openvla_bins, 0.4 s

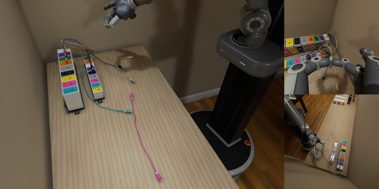R -185 -385 1120, -76 30 57, 10 -82 57, 5, tips 0 -17 157, 30 95 176, 0 11 159, -30 94 176. Base. Camera 813, 0 -71 -70

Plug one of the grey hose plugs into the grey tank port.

105 148 125 97 115 175 0 128 128 128 128 128 128 128 128 128 128 128 128 128 128 128
